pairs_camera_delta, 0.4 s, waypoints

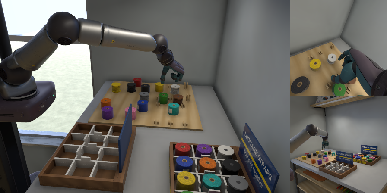R 118 -75 1053, -16 75 65, 91 -14 38, 40, tips 15 9 124, 15 85 125, 7 43 75, -10 40 66, -22 39 60. Base. Camera 455, 2 -91 -41

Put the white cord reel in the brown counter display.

position x=+35 y=-3 z=+58 rotation rx=+1.6 ry=+3.0 rz=+1.8 thumb thumb_x=+0 thumb_y=+0 thumb_z=+0 index index_x=+0 index_y=+0 index_z=+0 middle middle_x=+0 middle_y=+0 middle_z=+0 ring ring_x=+0 ring_y=+0 ring_z=+0 little little_x=+0 little_y=+0 little_z=+0
